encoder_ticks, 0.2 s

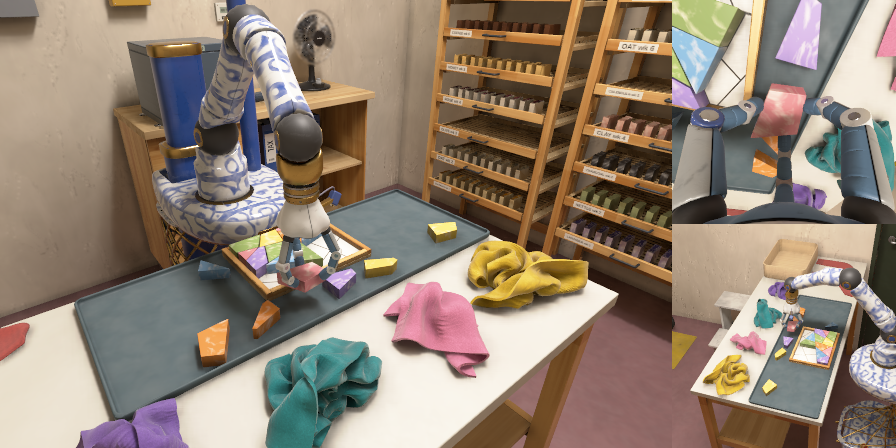R joints -5 35 -18 87 12 59 -2, 571 -67 79, 1 0 -100, 97 -24 1, 49, tips 0 -34 147, 28 16 146, -27 16 146. Torso joints 496. Base. Camera 1124 -415 531, -70 53 -48, 60 80 -1
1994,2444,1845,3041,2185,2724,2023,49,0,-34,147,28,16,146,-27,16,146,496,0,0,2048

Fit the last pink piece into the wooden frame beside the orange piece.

1990,2386,1893,3121,2137,2691,1857,34,0,-27,145,21,12,144,-22,10,144,496,0,0,2048
